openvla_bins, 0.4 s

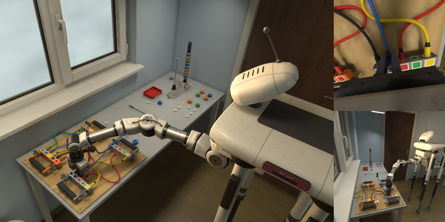R -453 330 1354, -6 79 61, 79 42 -46, 12. Base. Camera 1155, 7 -80 -60

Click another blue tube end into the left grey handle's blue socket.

130 126 131 129 129 127 1 128 128 128
